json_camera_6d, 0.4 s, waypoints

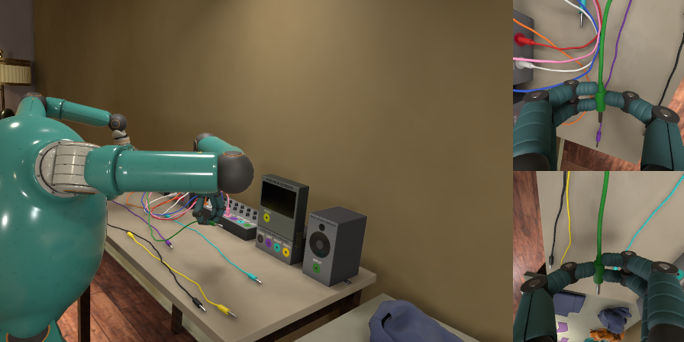R -139 159 1132, 2 100 7, 50 -8 86, 6, tips 0 -12 128, 12 11 129, -12 11 130. L -508 35 1567, 16 95 25, -62 29 -72, 6, tips 0 15 129, 12 -8 130, -12 -9 131. Base. Camera 554, 9 -97 -22
{"right": {"position": [-0.139, 0.159, 1.132], "rotation": [-0.863, -0.015, 0.504, 0.504, -0.075, 0.860], "gripper": 0.006, "thumb": [0.000, -0.012, 0.128], "index": [0.012, 0.011, 0.129], "middle": [-0.012, 0.011, 0.130]}, "left": {"position": [-0.508, 0.035, 1.567], "rotation": [0.765, 0.042, -0.643, -0.625, 0.294, -0.723], "gripper": 0.006, "thumb": [0.000, 0.015, 0.129], "index": [0.012, -0.008, 0.130], "middle": [-0.012, -0.009, 0.131]}, "base": [0.000, 0.000, 0.000]}

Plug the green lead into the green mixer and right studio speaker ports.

{"right": {"position": [-0.081, 0.124, 1.112], "rotation": [-0.967, 0.047, 0.252, 0.249, -0.061, 0.967], "gripper": 0.000, "thumb": [0.000, 0.004, 0.118], "index": [0.012, -0.002, 0.122], "middle": [-0.012, -0.004, 0.122]}, "left": {"position": [-0.422, 0.008, 1.529], "rotation": [0.799, -0.193, -0.570, -0.462, 0.411, -0.786], "gripper": 0.000, "thumb": [0.000, -0.002, 0.118], "index": [0.012, 0.006, 0.120], "middle": [-0.012, 0.006, 0.121]}, "base": [0.000, 0.000, 0.000]}
